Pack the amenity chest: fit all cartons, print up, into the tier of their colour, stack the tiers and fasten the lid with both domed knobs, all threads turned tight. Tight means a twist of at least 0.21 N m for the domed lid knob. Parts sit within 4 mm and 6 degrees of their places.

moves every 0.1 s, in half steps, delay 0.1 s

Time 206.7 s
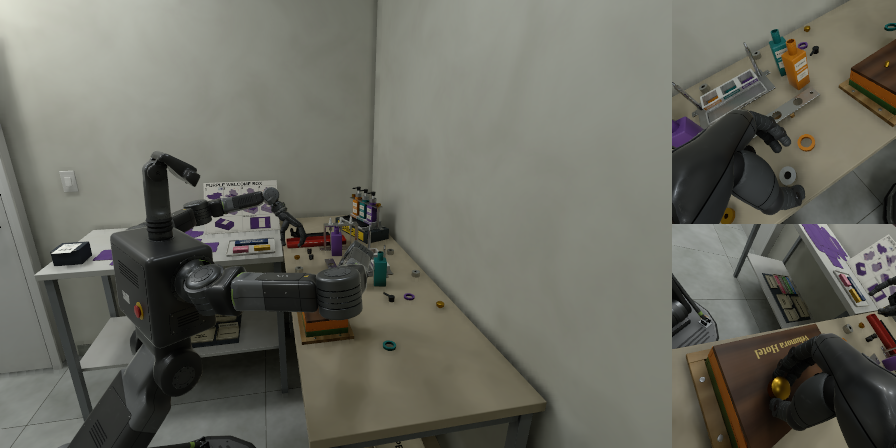C519 R496659511501600499431501572019t513529624i524564626m506563625r490541557l478541552e502599421 L454646611493594466400493500050t515486625i524421625m506421625r490460566l479461560e361609603

R496498500501588498500r500502499
R494498499501582498500
R494498499500580500500
R494498499500582500500e498514492
R495498501499582497500
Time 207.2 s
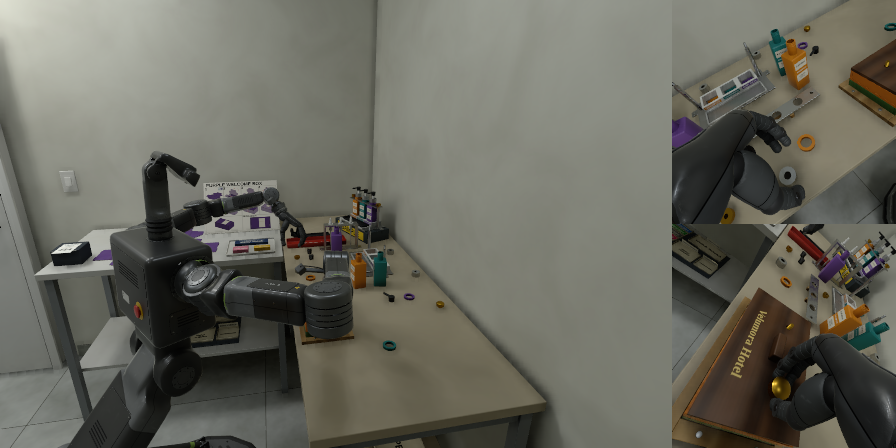C519 R496659511499600500500500600019t513529624i524564626m506563625r490543556l478541551e498600409 L454646611493594466400493500050t515486625i524421625m506421625r490460566l479461560e361609603

R495498501499584497500
R496498502499592497500
R496498502499596497500t505512497i498493498l500501500
R496498502499602497500
R496498502499610497500e530464619
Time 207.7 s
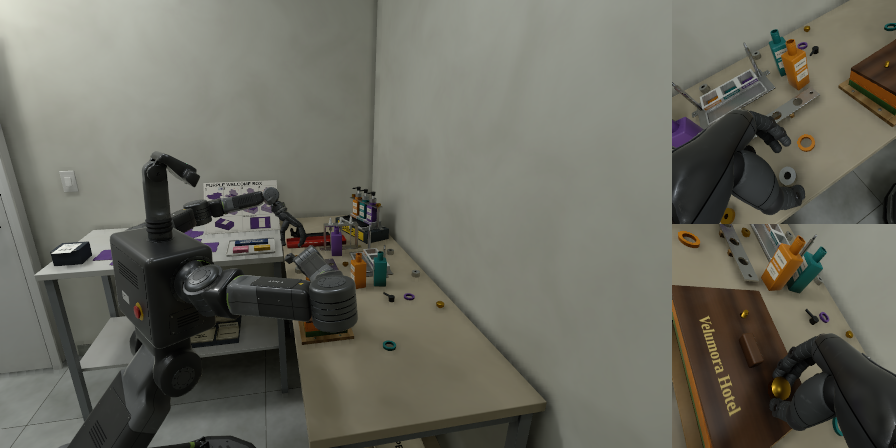C519 R496659511499600500569501572019t513529624i524564626m506563625r490543556l478542551e501599417 L454645611493594466400493500050t515486625i524421625m506421625r490460566l479461560e361609603

R496498502499614497500
R498496503498616496500
R498498503497614498500e503476627
R498498503498614499500e489458614
R499498502499614497500e477438600
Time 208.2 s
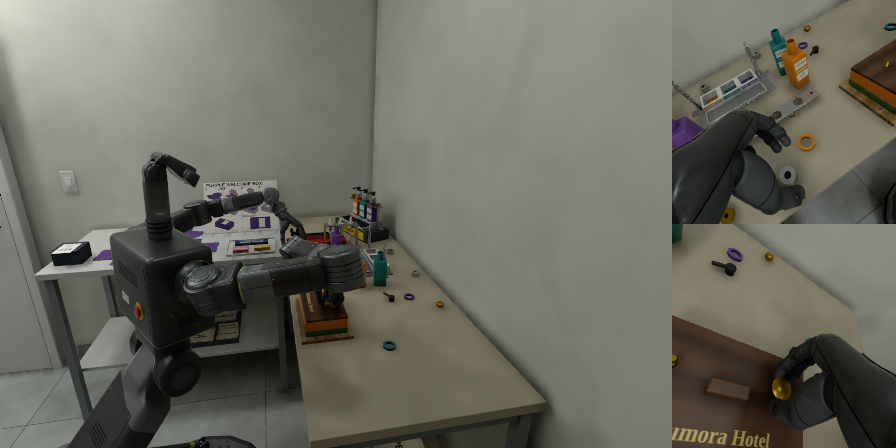C519 R495659511499600500599501484019t513529624i523564626m506562625r490543556l478542551e505593446 L454646611493594466400493500050t515486625i524421625m506421625r490460566l479461560e361609603

R499498502499614497500e474446584
R499496502498584499500
R499496502498542499500
hold
hold
